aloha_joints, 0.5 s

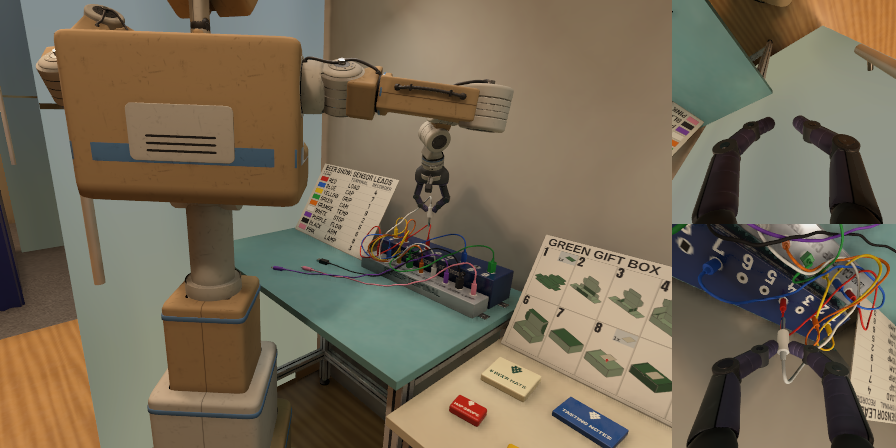R joints 117 102 -120 118 -68 -20 32, 308 -556 1063, 39 -13 -91, 33 95 1, 8, tips 0 -14 145, 0 11 146. L joints 120 17 -115 135 -72 -5 129, 340 198 1131, 33 10 -94, -27 96 1, 20, tips 0 18 146, 0 -18 147. Torso joints 667. Base. Camera -834 -297 1352, 96 2 -29, 3 -100 3
[2.101, 0.305, -2.002, 2.365, -1.263, -0.088, 2.259, 0.16, 0.000, 0.018, 0.146, 0.000, -0.018, 0.147, 2.038, 1.773, -2.101, 2.055, -1.183, -0.352, 0.552, 0.07, 0.000, -0.014, 0.145, 0.000, 0.011, 0.146, 0.667, 0.000, 0.000, 0.000]

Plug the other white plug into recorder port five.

[2.103, 0.305, -2.002, 2.364, -1.263, -0.086, 2.258, 0.16, 0.000, 0.019, 0.146, 0.000, -0.019, 0.146, 1.826, 1.798, -2.223, 1.894, -0.782, -0.339, 0.302, 0.00, 0.000, 0.004, 0.137, 0.000, -0.016, 0.131, 0.666, 0.000, 0.000, 0.000]
